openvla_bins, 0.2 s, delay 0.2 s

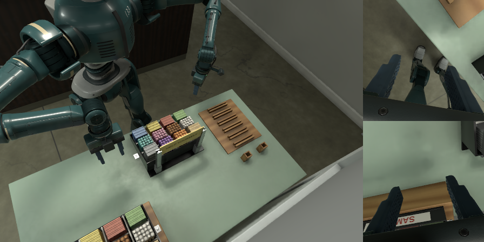R -242 121 780, 2 70 71, 86 -38 35, 60. L 82 -166 1121, -11 53 84, -39 75 -53, 60. Base. Camera 957, 10 -54 -83

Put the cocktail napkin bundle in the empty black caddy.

127 128 128 128 128 128 138 128 128 128 128 128 128 140 128 128 128
